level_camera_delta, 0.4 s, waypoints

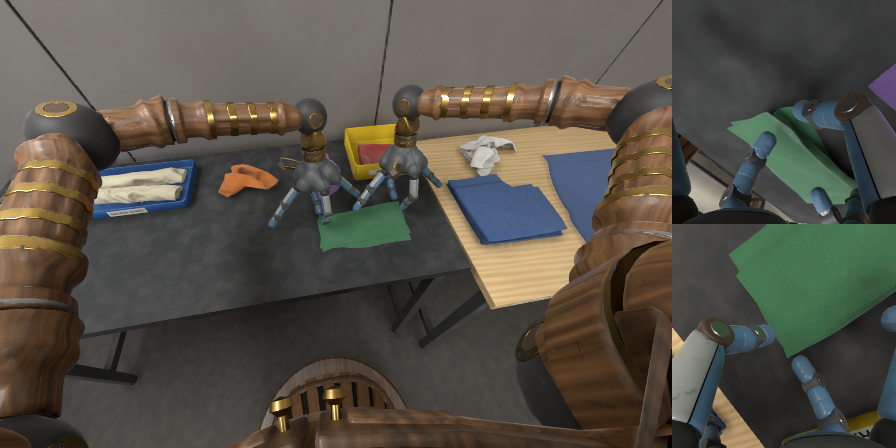R 197 614 535, 6 96 -27, -36 27 89, 34, tips 0 -27 179, 144 0 159, 0 27 179, -145 0 158. L -43 614 477, 6 96 -27, -36 27 89, 35, tips 0 27 179, 145 0 158, 0 -27 179, -143 0 161. Base. Head -10 54. Camera 649, 0 81 58, 100 0 0

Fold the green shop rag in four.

R500499501500500500499t500500500i501500499m500501501r499500500 L500499501500500500499t500499500i501500499m500500500r496500497 B500500500
